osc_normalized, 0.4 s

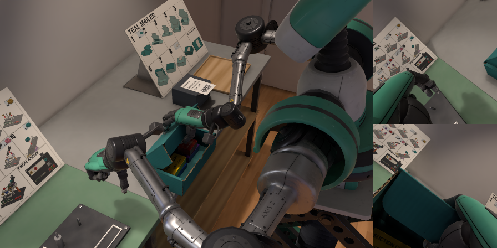R 454 40 854, 42 0 -91, 91 1 42, 41, tips 16 24 123, 21 79 125, 4 81 124, -12 84 121, -27 88 109. L 478 316 914, -1 -1 -100, -97 26 0, 60, tips 15 -9 125, 24 -84 126, 6 -84 126, -9 -40 65, -22 -39 59. Base. Camera 12 793 1635, 36 -68 -64, -89 -46 -1

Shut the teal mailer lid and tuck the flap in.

[-0.002, 0.001, 0.003, 0.000, 0.000, 0.000, 0.82, 0.006, 0.081, -0.014, 0.002, -0.065, -0.010, 0.000, -0.062, -0.006, 0.000, -0.015, 0.000, 0.000, 0.000, 0.000, 0.000, 0.000, 0.000, 0.000, 0.000, 0.000, -0.27, 0.000, 0.000, 0.000, 0.000, 0.000, 0.000, 0.000, 0.000, 0.000, 0.000, 0.000, 0.000, 0.000, 0.000, 0.000, 0.000, 0.000, 0.000]
